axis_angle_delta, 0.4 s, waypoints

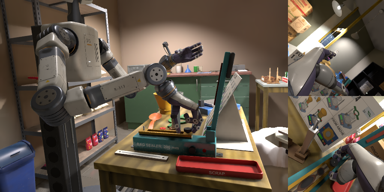R 581 -304 88, 0 0 -100, 95 31 0, 38, tips 15 21 124, 24 77 126, 7 72 125, -10 41 65, -21 39 59. L 607 52 380, 11 -99 12, -97 -14 -22, 96, tips 15 12 123, 21 -106 124, 4 -106 125, -13 -107 122, -28 -104 102. Base. Camera 572 -985 317, -19 97 -16, 98 18 -6

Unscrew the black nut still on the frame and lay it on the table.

right position: 0.8 0.7 0.1; rotation: 0.32 -0.80 0.50 0.2; gripper: 3.6; thumb: 0.0 0.0 0.0; index: -0.1 -0.4 0.0; middle: -0.1 0.0 0.0; ring: 0.0 0.0 0.0; little: 0.0 0.0 0.0
left position: 0.0 -0.1 0.0; rotation: 0.95 -0.31 0.03 0.1
base: 0.0 0.0 0.0
